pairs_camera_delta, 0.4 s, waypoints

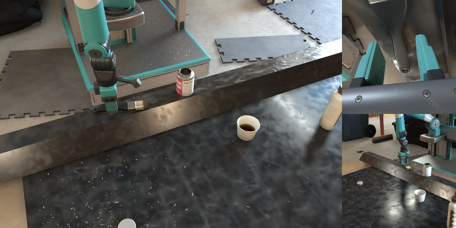R -214 -41 1121, 0 69 72, 16 71 -69, 44. Camera 957, 0 -69 -72

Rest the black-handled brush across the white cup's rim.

position x=-3 y=+14 z=+14 rotation rx=+0.0 ry=-0.1 rz=+0.1
